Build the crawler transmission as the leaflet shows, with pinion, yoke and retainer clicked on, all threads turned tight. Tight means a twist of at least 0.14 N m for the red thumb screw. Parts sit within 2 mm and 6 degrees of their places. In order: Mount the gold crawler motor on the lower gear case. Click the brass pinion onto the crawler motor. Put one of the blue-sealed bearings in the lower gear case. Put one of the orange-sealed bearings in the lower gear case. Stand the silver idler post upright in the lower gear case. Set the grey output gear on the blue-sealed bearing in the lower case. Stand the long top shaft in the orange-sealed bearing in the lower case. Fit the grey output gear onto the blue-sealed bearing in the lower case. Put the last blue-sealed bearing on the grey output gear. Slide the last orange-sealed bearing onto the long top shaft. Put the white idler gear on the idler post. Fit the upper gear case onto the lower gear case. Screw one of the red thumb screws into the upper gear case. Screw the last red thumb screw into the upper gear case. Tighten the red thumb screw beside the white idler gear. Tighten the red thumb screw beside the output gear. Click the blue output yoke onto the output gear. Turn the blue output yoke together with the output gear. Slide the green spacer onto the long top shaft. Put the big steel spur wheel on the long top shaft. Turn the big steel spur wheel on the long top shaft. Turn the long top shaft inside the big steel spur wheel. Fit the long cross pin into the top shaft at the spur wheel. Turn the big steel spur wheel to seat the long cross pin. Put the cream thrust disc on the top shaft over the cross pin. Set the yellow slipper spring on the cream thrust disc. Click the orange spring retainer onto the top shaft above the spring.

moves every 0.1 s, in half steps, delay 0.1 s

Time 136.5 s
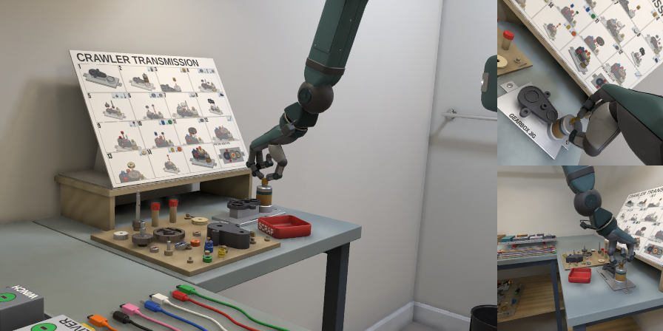C509 R513558580502600509421496561002t517533607i519556609m506545562e563426537

Rt501504498i501496498
Rt501500500i501500500
Rt500498500i500502500
Rt500495500i499504500
R500502500t499490500i498513499m500499503
Rt499494500i498513499m500499507
Rt500498499i499507499m500498507
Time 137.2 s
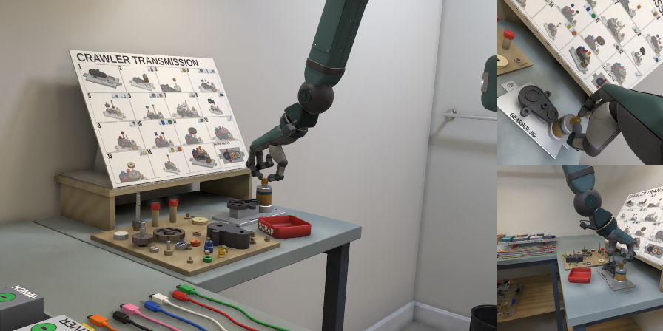C509 R513558580502600508421496561013t517526607i518564608m506544564e563426537

Rm500500506
Rm500500505
Ri500499500m500501504
hold
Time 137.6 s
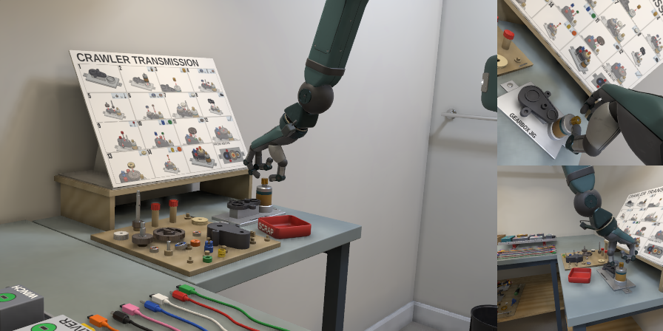C509 R513558580502600508421496561015t517526606i517568608m506543572e563426537

hold
R497494495500498500500m500500501
R495484487502496499500
R487482468504490498500
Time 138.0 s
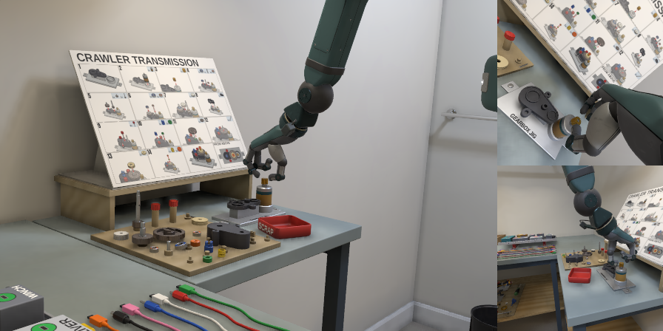C509 R513557579502600509420496560014t517526606i517568608m506544574e563425536

R479488443505482497500
R469494426507476496500
R465500414507472496500
R463506411507470496500
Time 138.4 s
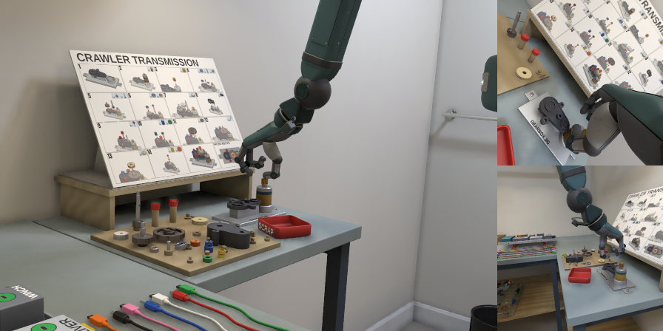C509 R507555566503599514412496547014t517526606i517568608m506544574e559422529

R463510409507468496500
R463516409507470496500
R463526411508470498500
R467538418508472498500
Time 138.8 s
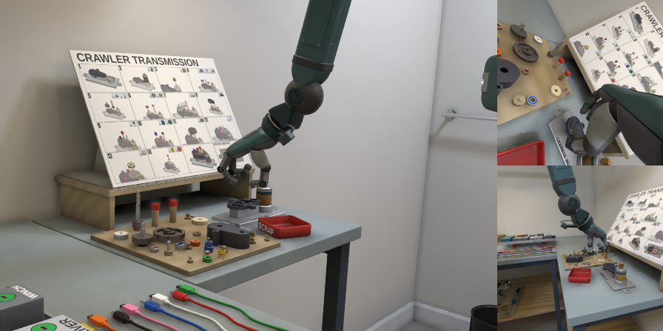C509 R500559548502598520404496526014t517526606i517568608m506544574e552424520

R471544429506476499500
R479542443504482498500
R484536458504486498500
R489526472502490499500
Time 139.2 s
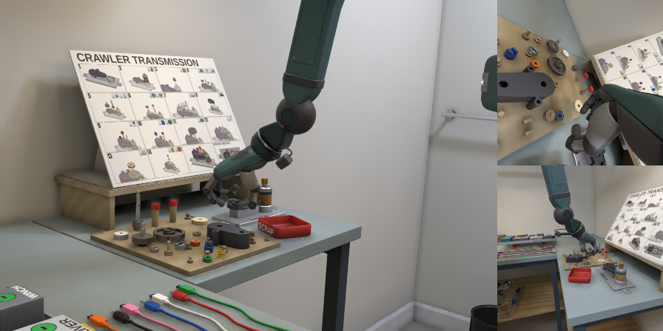C509 R495567537500597524401497512014t517526606i517568608m506544574e546431515

R492518481
R494508489501498502500
hold
hold
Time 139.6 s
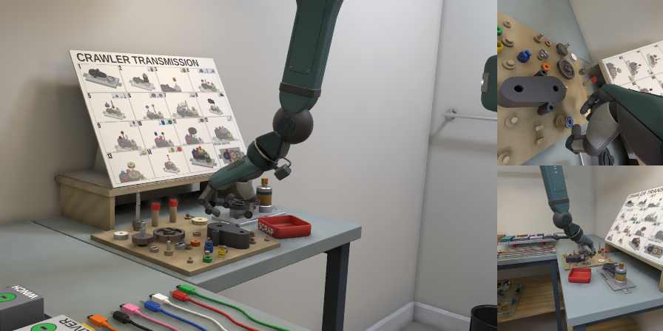C509 R494569534499597525401496509014t517526606i517568608m506544574e545433514

hold
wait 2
R500514500
R502526499
R502528499
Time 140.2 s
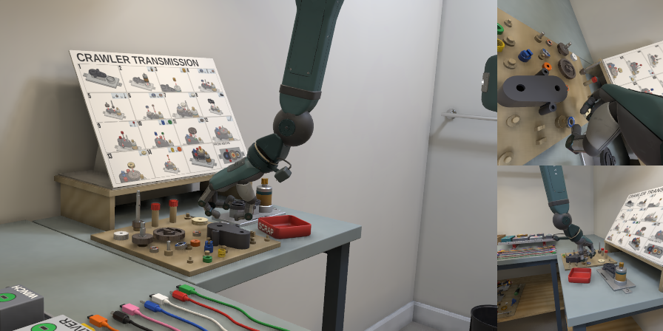C509 R494572534499597525401496509014t517526606i517568608m506544574e544436514

R500520500
R500510500500500500500
hold
R500502500
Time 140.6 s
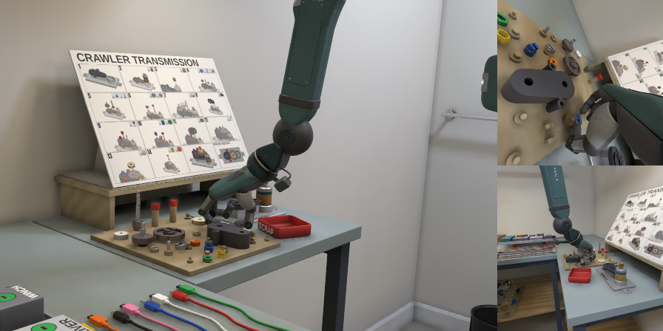C509 R494575534499597524401497509014t517526606i517568608m506544574e543438514

hold
Rt500505500i500495500
hold
Ri501495500
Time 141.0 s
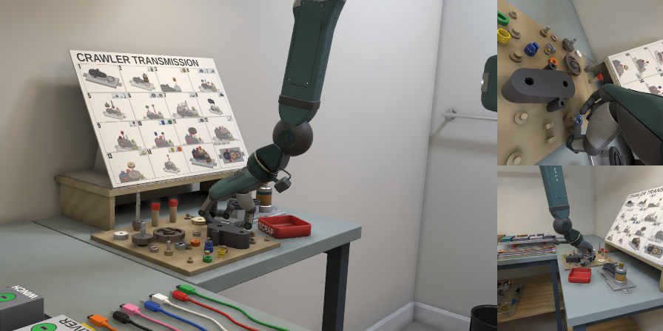C509 R494575534499597524401497509010t517529606i517565608m506543574e543438514

Ri500495500
Rt500501500i500497500
Rt500499499i500498499
Rt501501498i501497497m500500497
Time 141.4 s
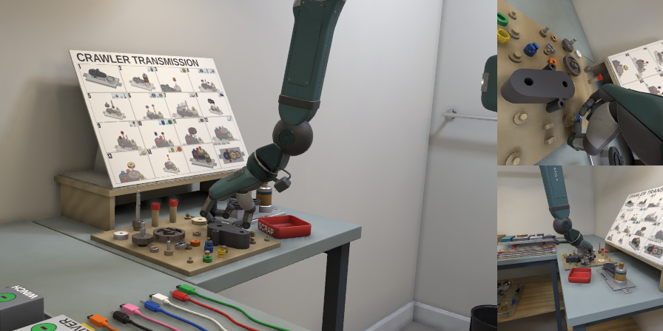C509 R494575534499597525401496509008t517530606i518562608m506543574e543438514

Rt501504498i501495497
R500498500m500500497
R500488500t500505498i501494498m500500497
R500478500m500500497
